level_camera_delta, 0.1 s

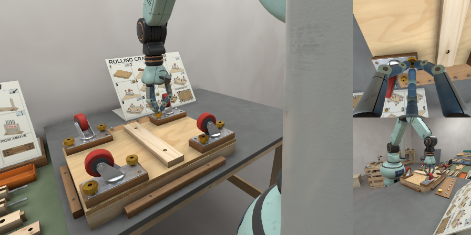R -78 235 664, 0 100 0, -100 0 0, 10, tips 0 -13 147, 11 7 147, -11 7 147. Base. Camera 352, -2 39 92, 100 5 0

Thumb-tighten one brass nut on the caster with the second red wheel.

R500500500500442500499t500500500i500500500m500500500 B500500500
